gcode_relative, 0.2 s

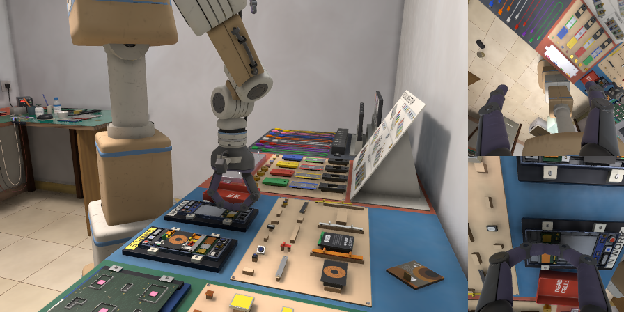R 142 -371 825, 0 0 -100, -73 69 0, 0, tips 0 -8 129, 0 4 130. L 397 100 1287, 0 0 -100, 0 -100 0, 126, tips 0 75 146, 0 -74 147. Base. Camera -168 -1044 1145, 41 88 -26, 91 -42 0

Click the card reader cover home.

T1 G91 G1 X-5.2 Y-5.0 Z-4.0
T1 M100 (thumb) 0.0 -2.6 1.0
T1 M100 (index) 0.0 3.9 2.1
